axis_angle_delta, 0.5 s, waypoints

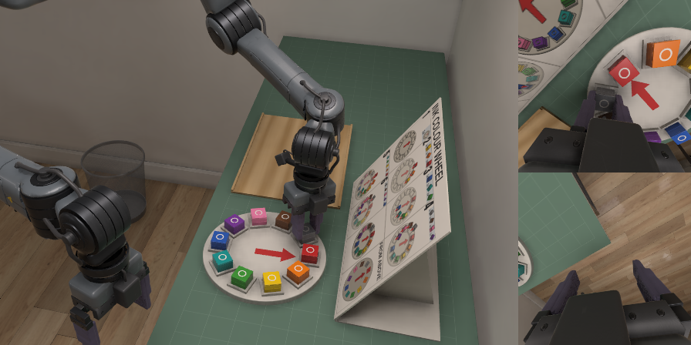R 349 -259 957, 0 0 -100, 0 -100 0, 94. L 437 185 844, 0 0 -100, -53 -85 0, 31. Base. Camera 790 -589 1641, -41 68 -61, 85 53 2

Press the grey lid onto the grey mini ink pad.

right position: 0.1 0.0 -0.1
left position: -0.1 0.2 -0.4; rotation: 0.20 0.02 0.98 0.4; gripper: 4.6
base: 0.0 0.0 0.0
